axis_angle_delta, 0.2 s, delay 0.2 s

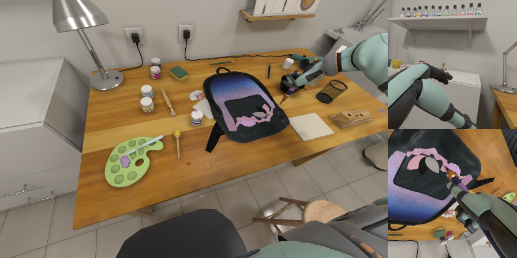R 524 -498 228, 94 9 -32, -31 58 -75, 0, tips 60 76 68, 19 40 51, 4 38 45. L 341 449 119, 74 -52 -43, -67 -62 -41, 81, tips 13 10 103, 18 -89 104, 3 -89 105. Base. Head -17 44. Camera 180 -24 525, 52 -21 -83, -29 -96 6

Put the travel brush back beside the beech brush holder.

right position: 0.1 -0.1 -0.1; rotation: 0.54 0.83 0.14 0.1; thumb: -0.6 0.4 -0.1; index: 0.0 0.1 -0.3; middle: 0.0 0.2 -0.1
left position: 0.0 0.0 0.0; rotation: -0.97 -0.23 0.02 0.1
base: 0.2 -1.3 -0.4
head: -0.2 0.0
